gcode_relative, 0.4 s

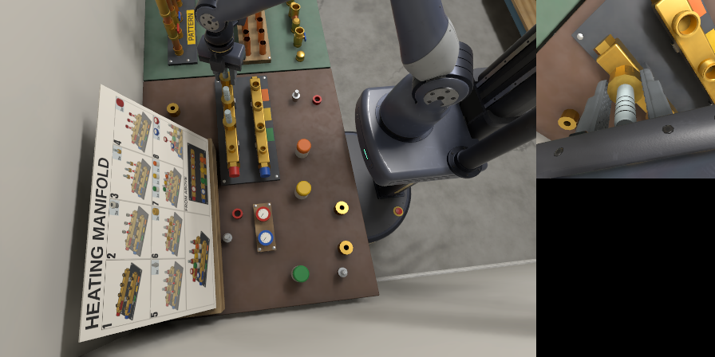R 543 -167 109, 0 0 -100, -92 38 0, 34. Base. Camera 507 369 801, -6 -31 -95, -99 12 3

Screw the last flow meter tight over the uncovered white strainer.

G91 G1 X1.1 Y-0.3 Z-0.1 A-0.1 B-0.1 C-49.0 S25.9
